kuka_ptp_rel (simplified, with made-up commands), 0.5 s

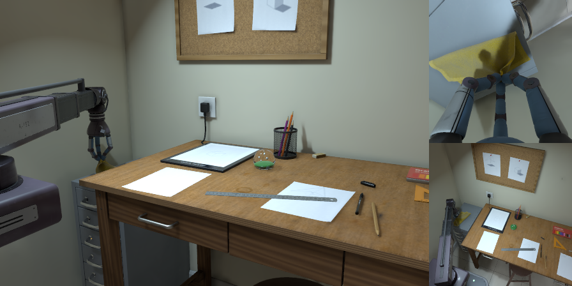R joints -30 145 145 0 -90 -89, 683 362 709, 0 0 -100, -49 87 0, 3, tips 0 -8 145, 7 7 145, -10 6 145. Torso joints 475. Camera -337 -832 1112, 82 52 -23, 53 -85 -2

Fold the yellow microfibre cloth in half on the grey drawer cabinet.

PTP_REL {A1 -1.94, A2 -8.4, A3 -8.5, A4 -0.08, A5 -0.01, A6 -14.56}
GRIP(26.4)
